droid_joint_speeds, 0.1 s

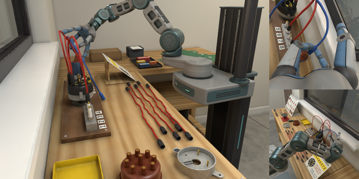R joints 63 -18 32 87 -67 23 58, 644 -256 1068, 70 50 -52, 59 -81 1, 9, tips 0 -14 156, 97 0 156, 0 14 156, -98 0 155. Torso joints 574. Base. Camera 755 963 1283, -32 -88 -36, -94 34 -2

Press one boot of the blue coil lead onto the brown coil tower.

[0.00, 0.00, 0.00, 0.00, 0.00, 0.00, 0.00, 1.00, 0.000, 0.000, 0.000, 0.000, 0.000, 0.000, 0.000, 0.000, 0.000, 0.000, 0.000, 0.000, 0.000, 0.000, 0.000, 0.00]
